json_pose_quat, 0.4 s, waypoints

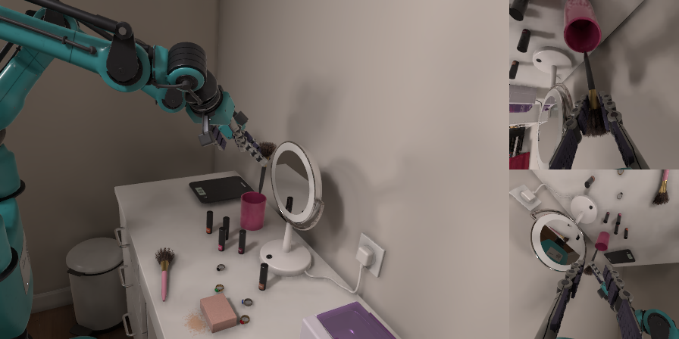R 580 -216 1143, 53 40 -75, -70 70 -12, 38. L 774 -27 1005, 58 -47 -66, 63 78 0, 20. Camera 243 -981 1457, 43 81 -41, 90 -44 7
{"right": {"position": [0.580, -0.216, 1.143], "rotation": [0.345, -0.378, 0.855, 0.081], "gripper": 0.038}, "left": {"position": [0.774, -0.027, 1.005], "rotation": [0.388, 0.306, 0.859, -0.135], "gripper": 0.020}}

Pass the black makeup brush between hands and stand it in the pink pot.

{"right": {"position": [0.581, -0.216, 1.143]}, "left": {"position": [0.774, -0.026, 0.952], "gripper": 0.000}}
